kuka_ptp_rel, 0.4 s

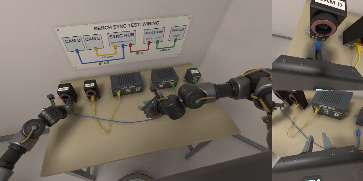R joints 64 44 -98 126 -24 -53 -84, 481 -124 147, 58 40 -71, 57 -82 1, 31. L joints 21 33 -35 90 -15 -50 -123, 630 305 41, 71 0 -70, 0 -100 0, 15. Torso joints 816. Base. Camera 125 -15 726, 62 -13 -78, -20 -98 0

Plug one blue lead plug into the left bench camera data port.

L: PTP_REL {A1 1.47, A2 -0.78, A3 -0.15, A4 -2.15, A5 -0.48, A6 0.66, A7 -0.20}
L: GRIP(0.0)
